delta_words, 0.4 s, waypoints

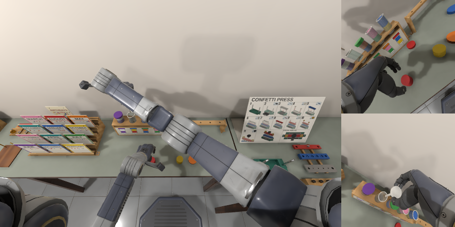R -228 490 467, 1 100 0, -1 0 100, 31, tips 14 22 124, 24 67 126, 6 68 125, -10 43 56, -22 42 51. L -106 717 256, 0 100 0, -16 0 -99, 50, tips 15 -14 124, 24 -79 125, 6 -79 125, -10 -40 66, -21 -39 59. Base. Head 0 52. Camera 1588, 0 79 61, 100 0 0

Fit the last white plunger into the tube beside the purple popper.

R down 6 tipaway 0 close 14t502514497i499492498m500495498r500500500l501499501 L right 1 ccw 1t500500500i500500500m500500500r500500499l500500500 E500500
